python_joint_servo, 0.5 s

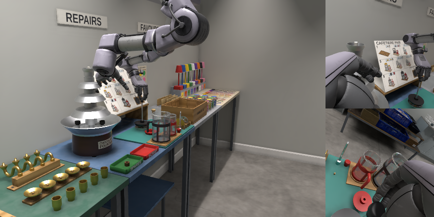R joints 16 12 59 23 -112 -161, 344 -363 207, 0 0 -100, -91 41 0, 23, tips 15 26 124, 22 64 126, 5 64 126, -11 40 66, -27 38 59. L joints -45 6 131 69 -55 -30, 200 83 362, -6 -73 -68, -92 31 -25, 96, tips 15 11 123, 26 -103 125, 5 -104 125, -16 -104 122, -40 -101 104. Torso joints 767. Base. Camera -461 1006 513, 43 -88 -23, -90 -44 1
right.servo_j([0.287, 0.207, 1.037, 0.404, -1.950, -2.813])
right.gripper.move(0.023)
right.move_thumb(0.015, 0.026, 0.124)
right.move_index(0.022, 0.064, 0.126)
right.move_middle(0.005, 0.064, 0.126)
right.move_ring(-0.011, 0.040, 0.066)
right.move_little(-0.027, 0.038, 0.059)
left.servo_j([-0.786, 0.100, 2.288, 1.197, -0.954, -0.517])
left.gripper.move(0.096)
left.move_thumb(0.015, 0.011, 0.123)
left.move_index(0.026, -0.103, 0.125)
left.move_middle(0.005, -0.104, 0.125)
left.move_ring(-0.016, -0.104, 0.122)
left.move_little(-0.040, -0.101, 0.104)
torso.move(0.767)
base.move(0.000, 0.000, 0.000)

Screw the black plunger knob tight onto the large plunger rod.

right.servo_j([0.284, 0.224, 1.036, 0.462, -1.933, -2.742])
right.gripper.move(0.004)
right.move_thumb(0.020, 0.069, 0.104)
right.move_index(0.020, 0.042, 0.117)
right.move_middle(0.005, 0.044, 0.116)
right.move_ring(-0.011, 0.040, 0.062)
right.move_little(-0.027, 0.038, 0.056)
left.servo_j([-0.786, 0.099, 2.288, 1.197, -0.954, -0.518])
left.move_thumb(0.015, 0.011, 0.124)
left.move_index(0.026, -0.104, 0.125)
left.move_little(-0.039, -0.102, 0.104)
